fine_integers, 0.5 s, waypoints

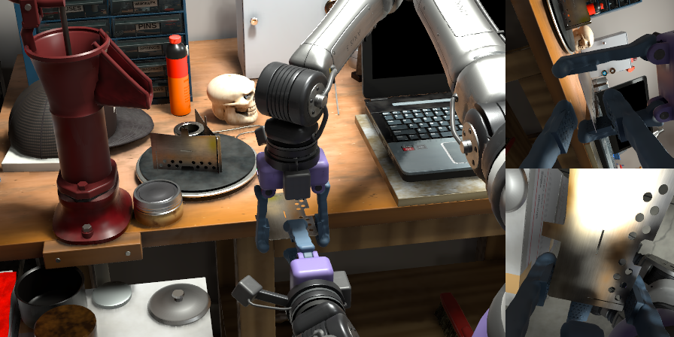R 299 -342 55, 0 0 -100, -100 0 0, 64. L 299 -312 64, 0 -100 0, 0 0 100, 28. Camera 450 561 701, -10 -86 -51, -99 13 -3
29941,-34226,5522,22175,-22246,38,6393,29908,-31212,6418,15747,-42,5,2808

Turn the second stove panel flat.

29961,-34195,5563,22171,-22237,42,5407,29814,-33460,6256,15714,92,12,17
